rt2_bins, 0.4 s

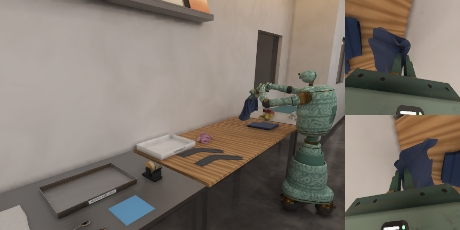R 664 -97 320, 70 0 -71, -71 0 -70, 10. L 664 94 320, 70 0 -71, 71 0 70, 8. Base. Camera -496 2497 706, 69 -69 -22, -71 -71 -1

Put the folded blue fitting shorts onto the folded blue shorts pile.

0 133 127 115 128 120 128 240 133 126 114 127 121 128 246 128 128 128
